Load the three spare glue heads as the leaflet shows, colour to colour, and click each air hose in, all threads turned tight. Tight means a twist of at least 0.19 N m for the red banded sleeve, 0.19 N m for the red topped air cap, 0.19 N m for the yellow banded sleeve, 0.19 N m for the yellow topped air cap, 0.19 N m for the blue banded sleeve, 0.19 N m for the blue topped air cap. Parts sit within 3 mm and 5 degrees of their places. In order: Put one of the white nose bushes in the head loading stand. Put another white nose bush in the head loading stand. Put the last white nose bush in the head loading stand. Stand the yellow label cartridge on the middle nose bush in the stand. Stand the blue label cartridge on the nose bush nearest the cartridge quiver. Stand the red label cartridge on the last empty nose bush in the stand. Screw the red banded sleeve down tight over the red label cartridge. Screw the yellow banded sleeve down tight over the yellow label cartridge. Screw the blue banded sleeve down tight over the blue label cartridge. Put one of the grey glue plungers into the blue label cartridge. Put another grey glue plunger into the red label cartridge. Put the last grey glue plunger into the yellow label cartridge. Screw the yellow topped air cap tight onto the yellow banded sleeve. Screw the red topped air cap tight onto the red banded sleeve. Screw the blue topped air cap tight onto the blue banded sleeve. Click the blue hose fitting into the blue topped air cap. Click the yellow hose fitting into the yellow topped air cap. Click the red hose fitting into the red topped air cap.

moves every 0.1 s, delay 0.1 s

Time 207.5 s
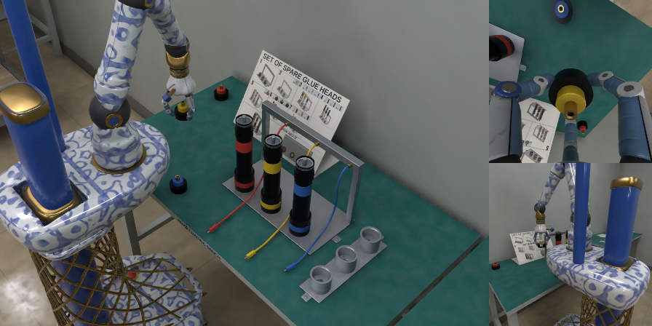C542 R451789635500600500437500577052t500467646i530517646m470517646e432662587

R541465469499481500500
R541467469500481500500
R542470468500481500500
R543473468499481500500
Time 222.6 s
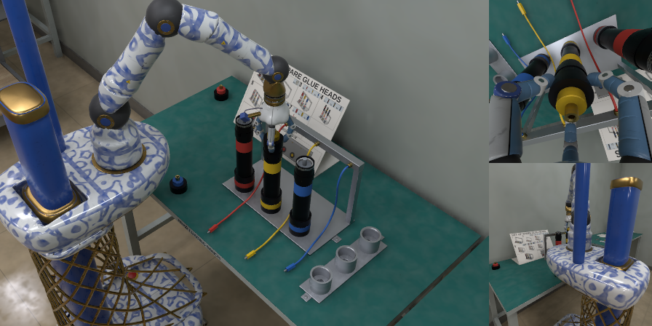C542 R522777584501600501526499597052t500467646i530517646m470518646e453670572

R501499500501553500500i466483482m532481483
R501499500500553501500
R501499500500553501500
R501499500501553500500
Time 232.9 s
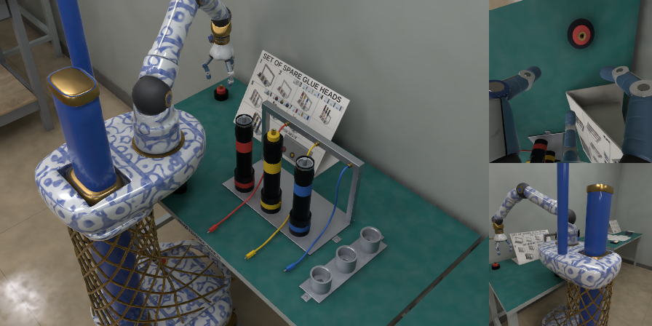C542 R476815723500600499600501507091t500446647i547527646m454527647e457701660

R494527532501474500500
R495523526502478500500
R497517518502484500500
R499511511501490500500
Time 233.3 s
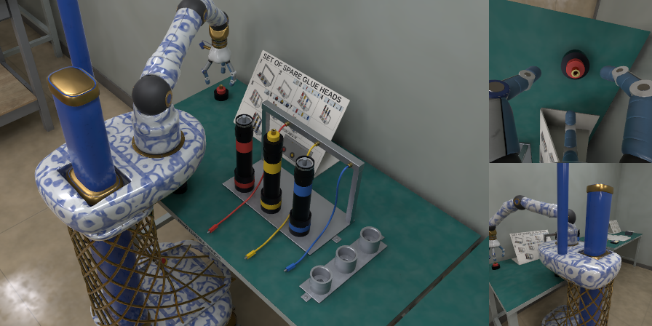C542 R473826736500600499591501542091t500446647i547527646m454527647e458719668

R499505506501495500500
hold
hold
hold
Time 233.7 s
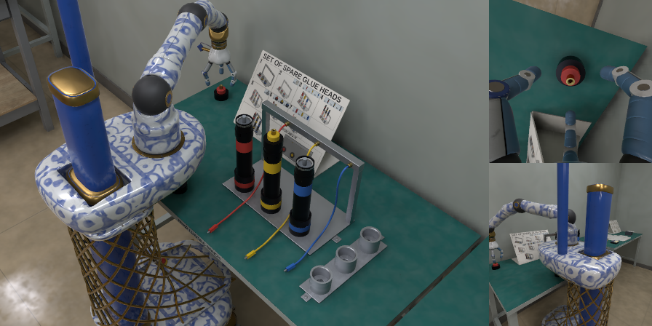C542 R472829738500600500588500548091t500446647i547527646m454527647e458725669

R501504500t500503500i497499500m502499500
R501510499t500505500i495497500m504497500
R501518499
R501525500t500505500i496497500m504497500
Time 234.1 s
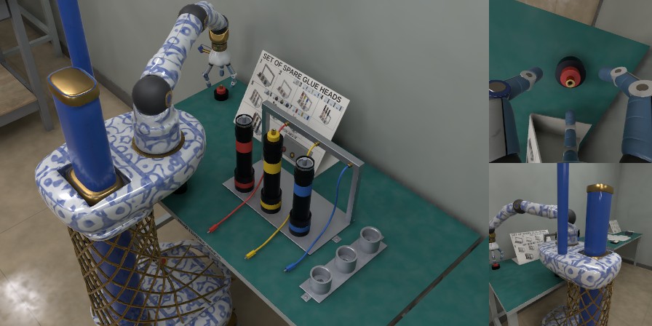C542 R473831738500600500588500548085t500450647i544525646m456526647e459726669

R501529500t500505500i496497500m504498500
R500528500t500505500i496498500m504498500
R500521500t500505500i496498500m504498500
R500514500t500505500i496498500m504498500
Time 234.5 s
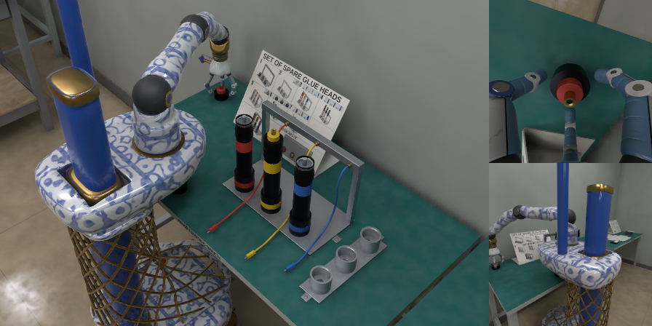C542 R473843738500600500588500548075t500456647i539523646m460523647e459735671

R500507500t500505500i496498500m504497500
Rt500506500i496498500m504497500
Rt500506500i496498500m505497500
Rt500506500i496498500m505498500
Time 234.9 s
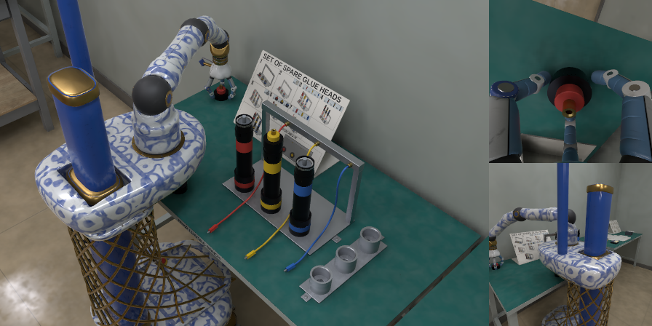C542 R473846738500600500588500548064t500462647i535520646m464520647e459739671

Rt500500499i496498500m505498500
Rt500499500i496498500m505497500
Ri496497500m501500500
Rt500507499i493496499m507496498
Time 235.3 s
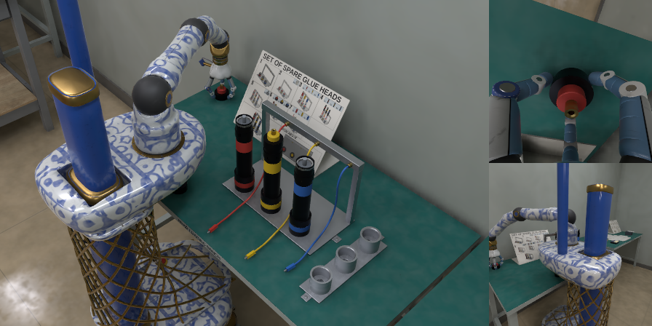C542 R473846738500600500588500548057t500463647i532518647m468518647e459739671

Rt500518495i480489493m520489492
Rt500527489i469483484m532482483
Rt500528488i467481482m534481482
Rt500526489
